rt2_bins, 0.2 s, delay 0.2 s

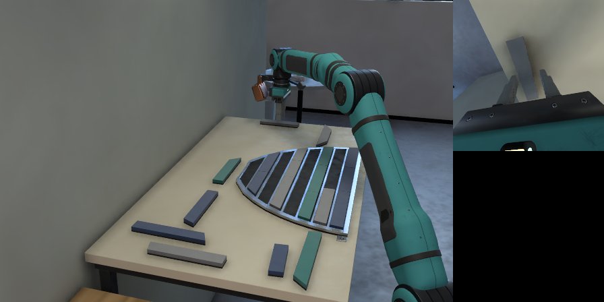R 706 -700 842, 0 1 -100, -9 100 1, 46. Camera 70 1096 1449, 41 -84 -37, -90 -44 -1

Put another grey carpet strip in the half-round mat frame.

0 128 128 128 128 128 128 148
